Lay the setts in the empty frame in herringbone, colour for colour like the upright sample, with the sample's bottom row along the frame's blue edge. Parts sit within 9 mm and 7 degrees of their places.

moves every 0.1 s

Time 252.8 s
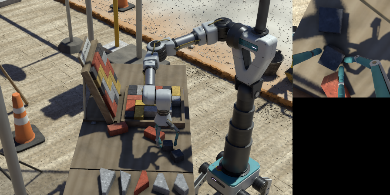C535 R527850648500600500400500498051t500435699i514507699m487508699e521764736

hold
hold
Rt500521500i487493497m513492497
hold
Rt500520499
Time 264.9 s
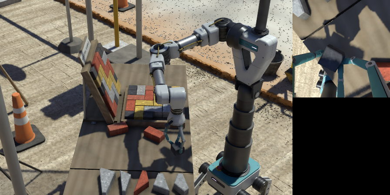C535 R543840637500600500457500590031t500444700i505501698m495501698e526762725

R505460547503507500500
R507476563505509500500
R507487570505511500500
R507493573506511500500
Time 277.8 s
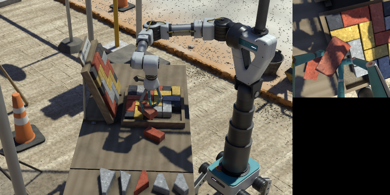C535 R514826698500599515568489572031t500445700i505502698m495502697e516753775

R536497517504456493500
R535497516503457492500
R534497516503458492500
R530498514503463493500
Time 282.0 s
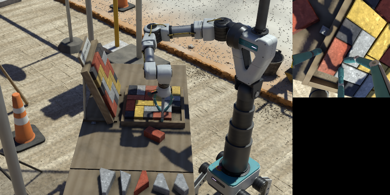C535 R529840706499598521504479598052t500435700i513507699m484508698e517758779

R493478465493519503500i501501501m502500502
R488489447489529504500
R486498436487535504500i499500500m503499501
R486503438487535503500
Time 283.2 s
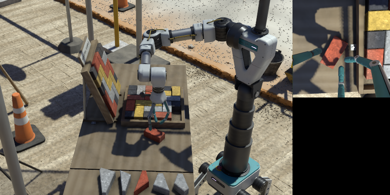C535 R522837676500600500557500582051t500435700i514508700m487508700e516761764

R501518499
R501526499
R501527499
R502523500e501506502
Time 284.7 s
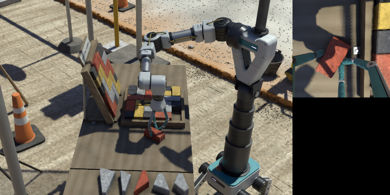C535 R521848676499600499557501582033t500445700i506504698m495504698e517765764

Rt500521499i492495497m508495497
Rt500521498i488491494m512490494
Ri486487492m514486492
Ri487484492m512484492
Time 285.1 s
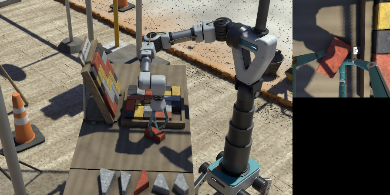C535 R522848676499600500557501582031t500448700i505506698m495506698e517765764

Ri489482492m511482492
Ri490480492m510480492
hold
hold
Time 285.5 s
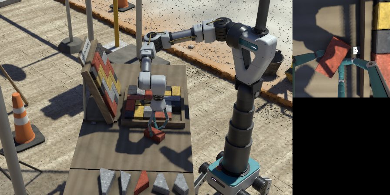C535 R522849676499600500557501582031t500445700i505503698m495503698e517765764

hold
R501488500
R501475500500499500500
R502456501500497500500
R505445504500492501500
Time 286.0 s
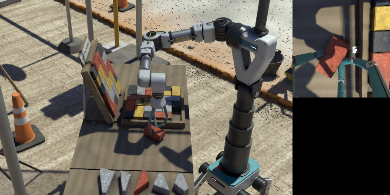C535 R521843676500600500556500583031t500445700i505502697m495502698e516763765

R510446509500481502500
R514458515501470503500
R517474520501461504500
R518485522502458504500
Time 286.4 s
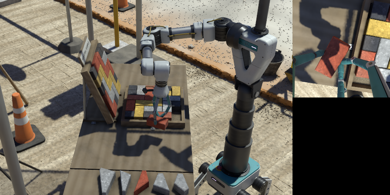C535 R524829680497600500532501595031t500444700i505502697m495502698e516756768

R518491522502457505500
R519493522503457504500
R519494521503457504500e501492517
R519494522504457504500e501491517
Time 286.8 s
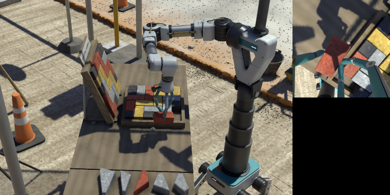C535 R530827687492600500484499599031t500444700i505502697m495502698e516754773

R518494522504457504500e502491516
R518495522505457504500e501492518
R518495521505457504500
R519495521506457504500
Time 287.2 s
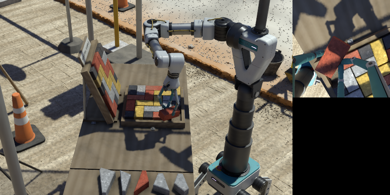C535 R534826694487599500440492579031t500444700i505502697m495502698e516752778

R519495521507457504500
R519496522507457504500
R518497522507458503500
R518498521508460503500
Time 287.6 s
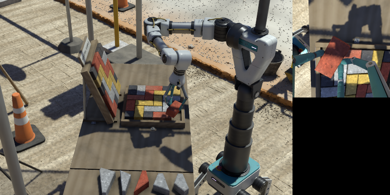C535 R540826701482598500410484541031t500444700i505501697m495501698e516750781

R516498518507465502500
R513499514506471502500
R509498509504481501500
hold
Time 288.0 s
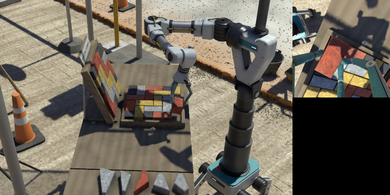C535 R543826706480598500402480509031t500444700i505501697m495501698e517750784

hold
hold
hold
R502510499501499500500
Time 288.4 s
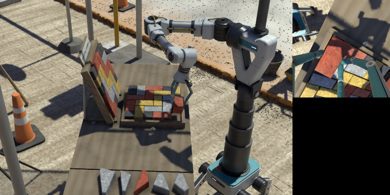C535 R544826707479598501402479503031t500444700i505501697m495501698e517749784

R502522499e501507500
R502528501501499501500
R502525502
R502521503
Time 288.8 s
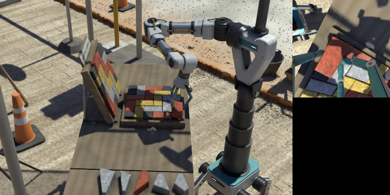C535 R544834707478598502402478502031t500444700i505501697m495501698e517752783

R501519502
R500517500
R500513500
R501509500
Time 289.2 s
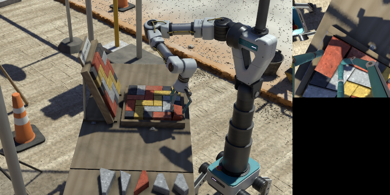C535 R543840708478598501402478502031t500444700i505501697m495501698e517755783

R502505500
hold
hold
hold
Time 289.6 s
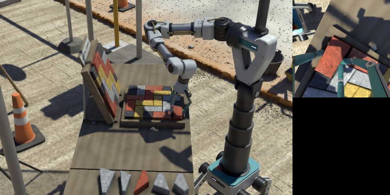C535 R543842708478598501402478502031t500444700i505501697m495501698e517756783

Rt500485499i508505499m491505499
Rt500480498i507504498m493504498
Rt500479498i507504498m493505498
Rt500496500i510505500m490506500
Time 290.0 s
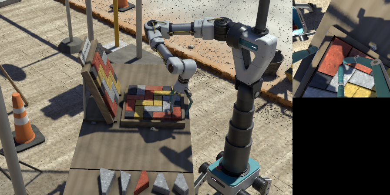C535 R543842708478598501402478502054t500425698i511505695m489506695e517756783

R501500500t500508501i505503502m495503502
Rt500510501i500501503m500500503
Rt500507501i496499503m504499503
Rm504499502
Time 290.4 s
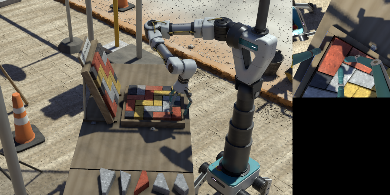C535 R543842708478598501402478502055t500434699i515508698m484508698e517756783

Ri496499502m507498502
R501501499i495499502m508498502
Rm509497501
Rm507498500
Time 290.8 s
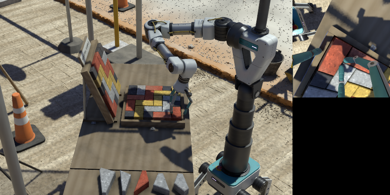C535 R544841708478598501402478502048t500435700i511507701m490507701e517756783

Ri499501499m504499498
Ri501501497m500500497
R501495500i506503498m493502498
R501480501i507503498m491501498
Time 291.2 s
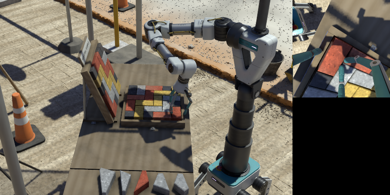C535 R543841708478598501402478502051t500435700i514509698m487507698e517756783

R500462501500500499500i505502500m491501500
R498447503500500497500i499499501m499500501
R495438505500500495500i497498502m503500502
R492434508500500492500i497498501
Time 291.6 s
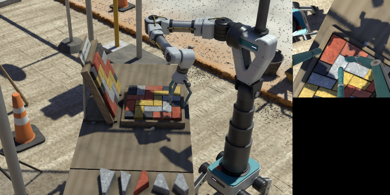C535 R542825709482598501402482502053t500435700i515508699m485508699e517750786

R489433510499500491500e509474532
R487433511499500489500m501500500e510477533
R486438511499500489500m501500500
R487446510500500489500
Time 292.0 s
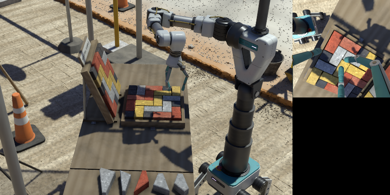C535 R538804712494600500400494502051t500435700i514508699m486508699e520742796

R490461508500500491500
R495477505
hold
hold
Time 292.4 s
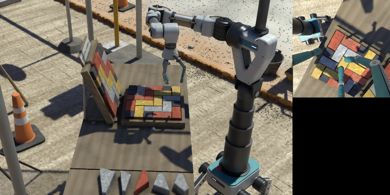C535 R537796714500600500400500502051t500435700i514508699m487508699e521740799

hold
hold
hold
hold
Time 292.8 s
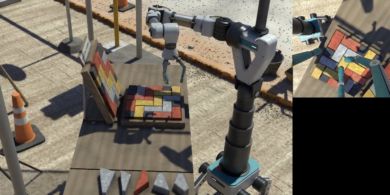C535 R537796714500600500400500502051t500435700i514508699m487508699e521740799

hold
hold
hold
hold
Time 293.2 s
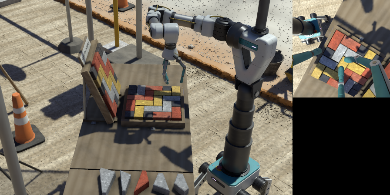C535 R537797714500600500400500502051t500435700i514508699m487508699e521740799

done
